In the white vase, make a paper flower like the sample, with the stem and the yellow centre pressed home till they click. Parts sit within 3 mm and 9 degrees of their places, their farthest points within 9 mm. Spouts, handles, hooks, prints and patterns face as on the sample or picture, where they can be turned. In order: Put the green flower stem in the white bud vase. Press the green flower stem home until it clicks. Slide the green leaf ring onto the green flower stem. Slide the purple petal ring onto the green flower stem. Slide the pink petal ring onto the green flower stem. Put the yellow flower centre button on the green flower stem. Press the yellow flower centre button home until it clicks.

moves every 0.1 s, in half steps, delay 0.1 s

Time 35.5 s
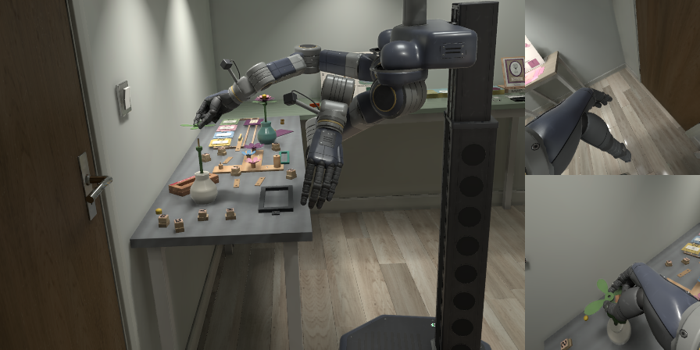C518 R444582634439568460445500583007t515530624i516561626m507545564r490542557l478542552e533545696 L518596517471596507509495599096t515512623i521394624m504394625r487393622l472396602e536587604

R501524490500500500500
R502508498
hold
hold
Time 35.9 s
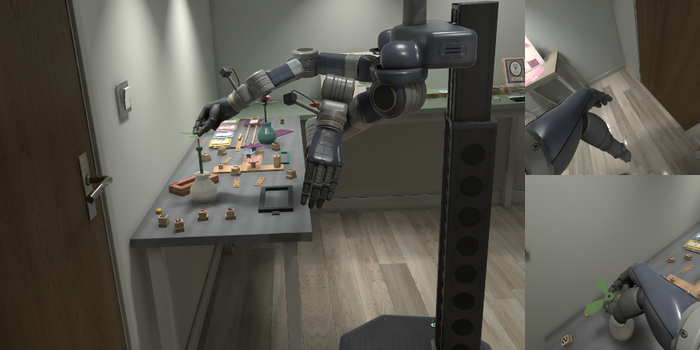C518 R444586633439568460445500583007t515530624i516561626m507545564r490542557l478542552e532547695 L518596517471596507509495599096t515512623i521394624m504394625r487393622l472396602e536587604

hold
Rt502508498
R502498502
R502498504
hold
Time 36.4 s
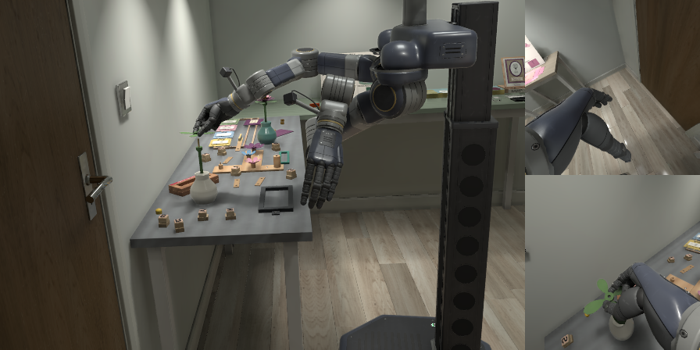C518 R444586633439568460445500583007t516530624i516561626m507545564r490542557l478542552e533547696 L518596517471596507509495599096t515512623i521394624m504394625r487393622l472396602e536587604

hold
hold
R502502500
R502506500
R502510502
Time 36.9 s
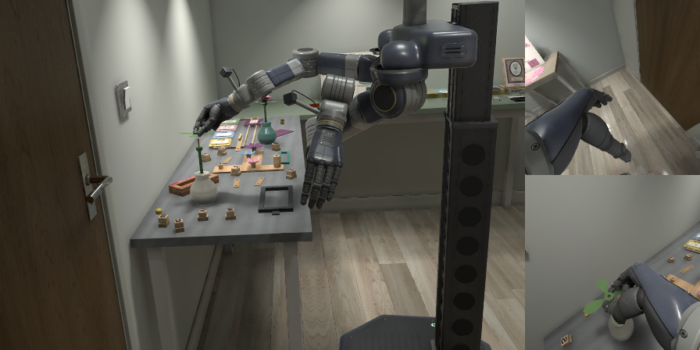C518 R444587633439568460445500583007t516530624i516561626m507545564r490542557l478542552e533547696 L518596517471596507509495599096t515512623i521394624m504394625r487393622l472396602e536587604

R502508502
R502508500
R502508500
R502508500
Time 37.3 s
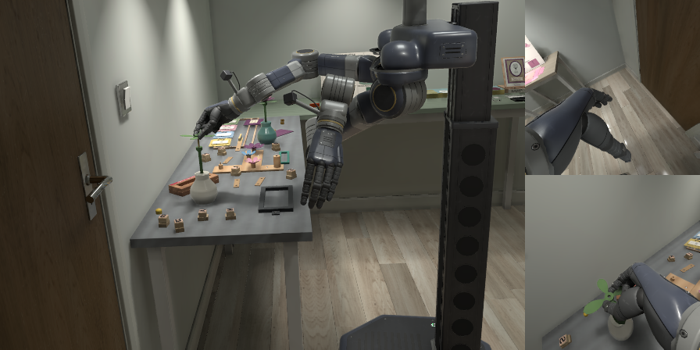C518 R444589633439568460445500583007t516530624i516561626m507545564r490542557l478542552e533548696 L518596517471596507509495599096t515512623i521394624m504394625r487393622l472396602e536587604

R502510500
R502510500
R504510500
R504510500
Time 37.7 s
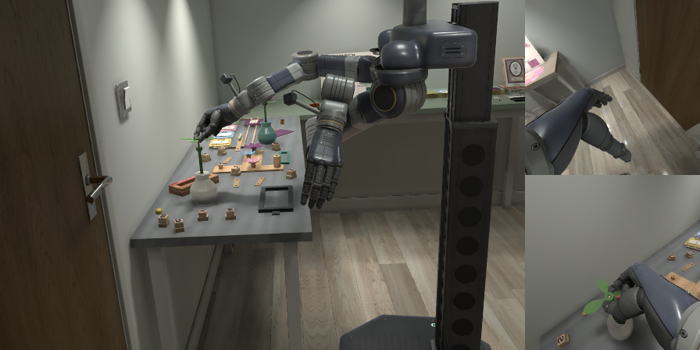C518 R444591634439568460445500583007t516530624i516561626m507545564r490542557l478542552e533550696 L518596517471596507509495599096t515512623i521394624m504394625r487393622l472396602e536587604

R502510500
R502508500
R502508498
R502510498
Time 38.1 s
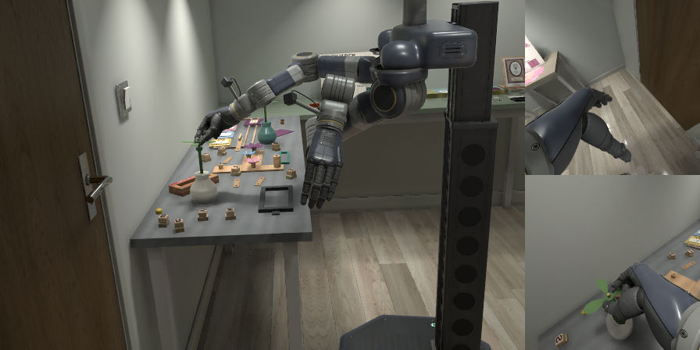C518 R444594634439568460445500583007t516530624i516561626m507545564r490542557l478542552e532551696 L518596517471596507509495599096t515512623i521394624m504394625r487393622l472396602e536587604

R502510500
R502510500t500508498
R502508500
hold
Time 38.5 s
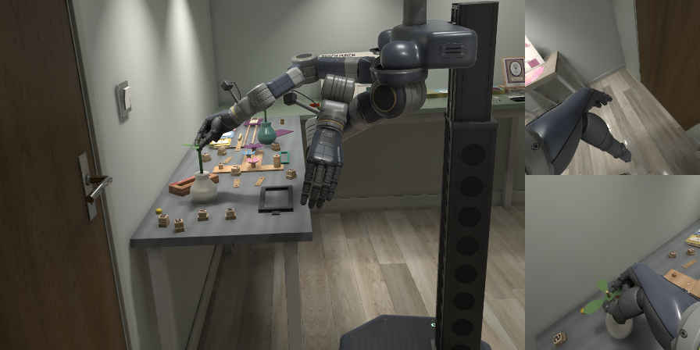C518 R444596634439568460445500583007t516530624i516561626m507545564r490542557l478542552e532552696 L518596517471596507509495599096t515512623i521394624m504394625r487393622l472396602e536587604

hold
hold
Rt499503500i500499500m500500501
Rt499488502i499516502m500500502r500500501
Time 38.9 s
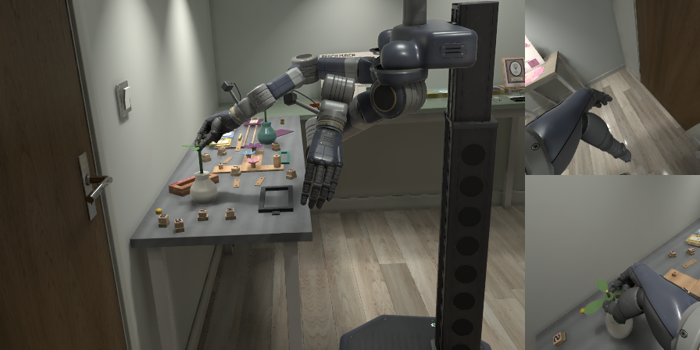C518 R444596634439568460445500583008t516530624i516561626m507545564r490542557l478542552e532552696 L518596517471596507509495599096t515512623i521394624m504394625r487393622l472396602e536587604

Rt499471502i498532501m500501504r500500502l501499502
Rt499464499i499534499m500499504r500498506
Rt501472497i501529496m499499508r500500505l501498506
Rt500482496r500499503l500499504
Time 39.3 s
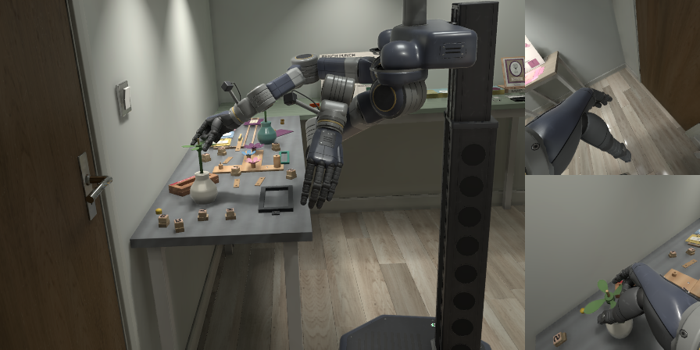C518 R444596634439568460445500583059t515497625i514597626m507544570r490541562l479540555e532552696 L518596517471596507509495599096t515512623i521394624m504394625r487393622l472396602e536587604

Rr500500502l500500503
Rr500500502l500500502
Ri500501500r500500502
hold
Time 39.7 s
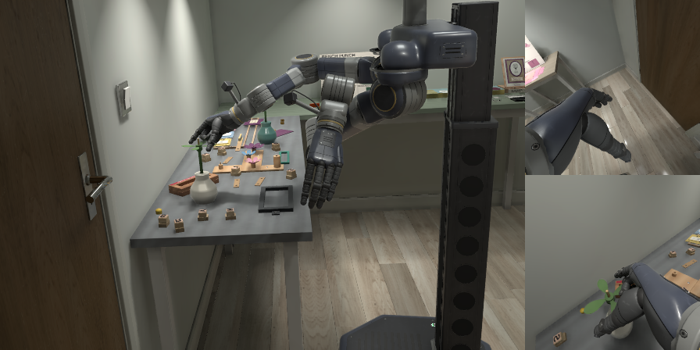C518 R444596634439568460445500583072t515488623i515605624m506544574r490541565l479540559e532552696 L518596517471596507509495599096t515512623i521394624m504394625r487393622l472396602e536587604

Rr500499501
hold
hold
R502472502t500506501i499494501
R505448508500502500500t500512501i499488501
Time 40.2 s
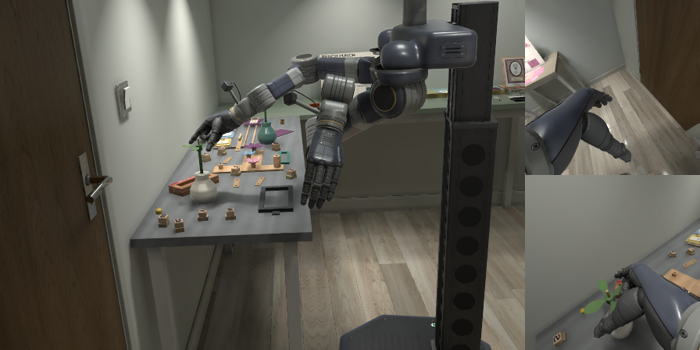C518 R444596634439568460445500583071t515488623i515604624m506544574r490540566l479539559e532551696 L518596517471596507509495599096t515512623i521394624m504394625r487393622l472396602e536587604

R515452539500504498500t501513501i500488500
R524470572502506498500t500512498
R530486590502508496500t500511492i500491489
R532498596501512494500t501513483i501488482
